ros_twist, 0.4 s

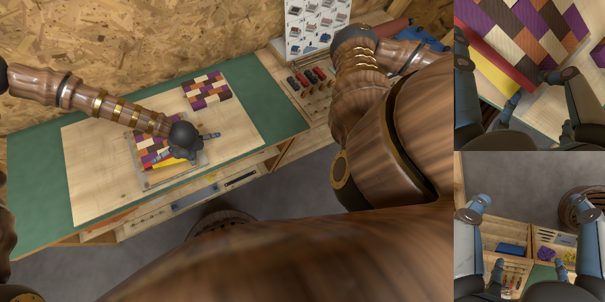R 70 -747 228, 0 0 -100, 46 89 0, 195, tips 0 -110 179, 109 0 179, 0 109 179, -109 0 179. L 497 -3 71, 33 3 -94, 94 6 33, 53, tips 0 37 179, 144 0 159, 4 -37 179, -144 0 160. Base. Camera 92 -26 836, 39 -15 -91, -37 -93 0

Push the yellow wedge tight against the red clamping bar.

right_twist: {linear: {x: 0.000, y: 0.000, z: 0.000}, angular: {x: 0.00, y: 0.00, z: 0.00}}
right_gripper: {position: 0.195}
right_thumb: {thumb_x: 0.000, thumb_y: 0.000, thumb_z: 0.000}
right_index: {index_x: 0.000, index_y: 0.000, index_z: 0.000}
right_middle: {middle_x: 0.000, middle_y: 0.000, middle_z: 0.000}
right_ring: {ring_x: 0.000, ring_y: 0.000, ring_z: 0.000}
left_twist: {linear: {x: 0.005, y: -0.012, z: 0.181}, angular: {x: -0.01, y: 0.05, z: 0.00}}
left_gripper: {position: 0.053}
left_thumb: {thumb_x: 0.000, thumb_y: 0.000, thumb_z: 0.000}
left_index: {index_x: 0.000, index_y: 0.000, index_z: 0.000}
left_middle: {middle_x: -0.014, middle_y: -0.001, middle_z: 0.000}
left_ring: {ring_x: 0.000, ring_y: 0.000, ring_z: 0.000}
cmd_vel: {linear: {x: 0.000, y: 0.000}, angular: {z: 0.002}}
